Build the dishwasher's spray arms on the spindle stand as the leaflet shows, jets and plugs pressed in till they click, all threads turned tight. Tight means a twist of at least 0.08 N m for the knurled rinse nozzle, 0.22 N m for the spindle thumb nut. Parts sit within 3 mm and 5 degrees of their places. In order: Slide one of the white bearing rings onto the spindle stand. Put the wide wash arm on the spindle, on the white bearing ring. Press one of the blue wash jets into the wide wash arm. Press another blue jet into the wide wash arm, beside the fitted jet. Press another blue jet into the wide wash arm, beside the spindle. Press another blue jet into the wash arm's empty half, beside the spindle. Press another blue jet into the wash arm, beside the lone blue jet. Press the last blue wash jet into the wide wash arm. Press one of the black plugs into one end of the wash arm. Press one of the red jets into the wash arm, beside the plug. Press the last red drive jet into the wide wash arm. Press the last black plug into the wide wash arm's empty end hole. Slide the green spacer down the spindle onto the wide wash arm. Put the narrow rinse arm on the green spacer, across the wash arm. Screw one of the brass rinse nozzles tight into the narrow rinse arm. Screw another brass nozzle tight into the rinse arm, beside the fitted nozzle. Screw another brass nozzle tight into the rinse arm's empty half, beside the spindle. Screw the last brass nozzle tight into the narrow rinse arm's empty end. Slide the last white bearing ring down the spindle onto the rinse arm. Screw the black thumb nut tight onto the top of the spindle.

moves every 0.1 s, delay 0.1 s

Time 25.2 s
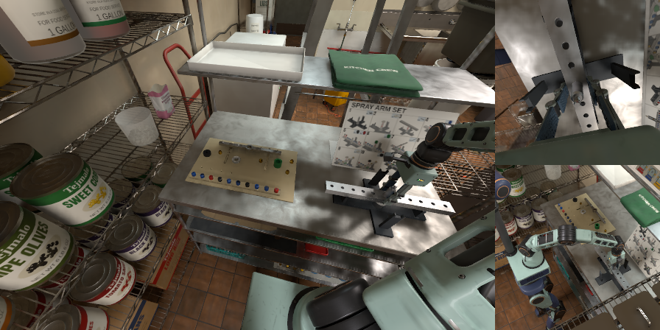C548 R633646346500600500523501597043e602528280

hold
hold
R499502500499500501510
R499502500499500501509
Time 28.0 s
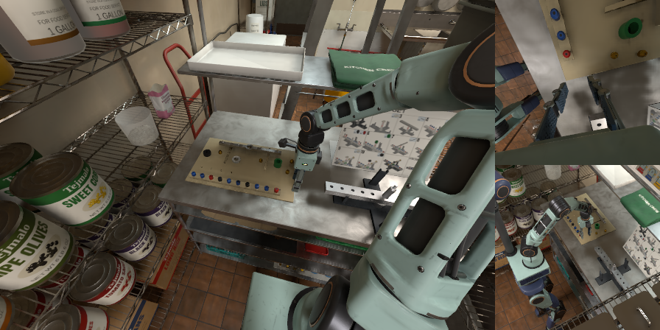C548 R546642360500600500523500597049e568514297

R451503508e481505517
R455503507e481506516
R466503505e485505512
R478501503e491503507
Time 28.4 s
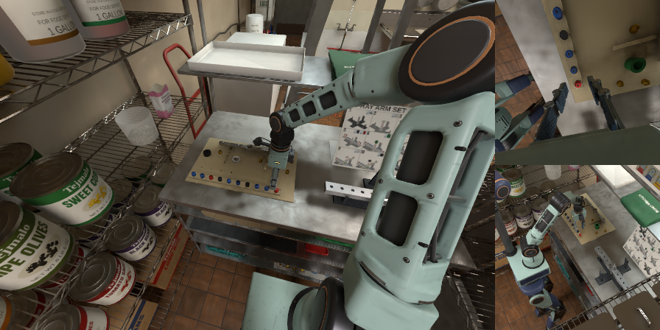C548 R525644363500600499523500597049e559516305

R490500501e497501503
R497500501
hold
hold
hold
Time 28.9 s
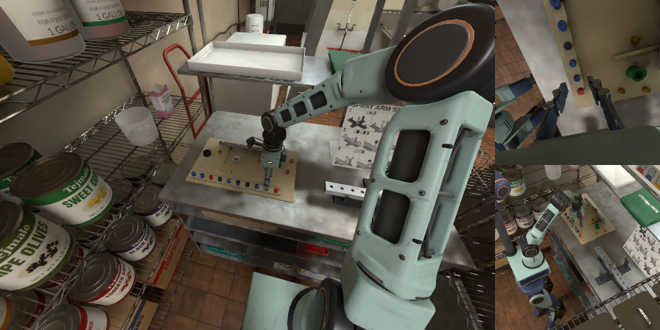C548 R521644364500600500523500597049e556517307

R500508500501500500485
R500517500
R499522499
R500521499
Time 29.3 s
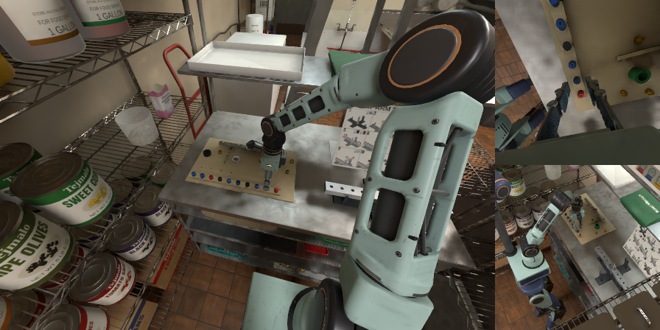C548 R521649364500600500523500597034e556518309

R500517500500500500500
R500511500
R499505500
hold
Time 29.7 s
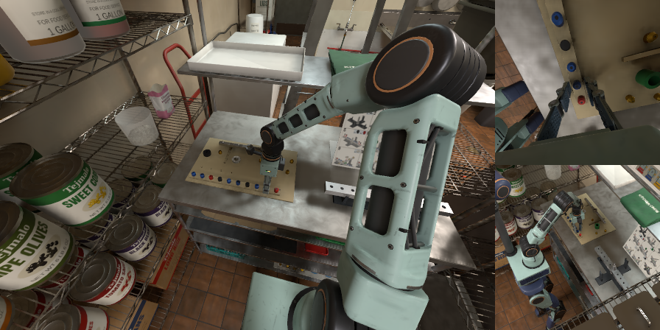C548 R521655364500600500523500597034e555522313

hold
R501500500
R501500500500500500466
hold
hold
